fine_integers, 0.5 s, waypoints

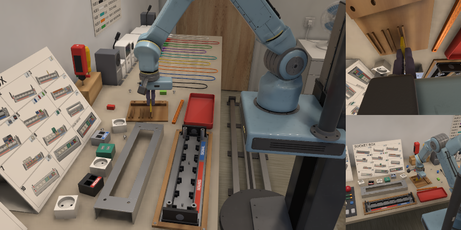R 520 108 910, 0 0 -100, -99 -15 0, 4. Base. Camera 332 1052 1405, 10 -86 -50, -99 -12 1
52031,10795,90965,-23749,20522,47,371,0,0,0

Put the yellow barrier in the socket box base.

45981,20160,93011,-28296,13589,50,0,3,-17,0
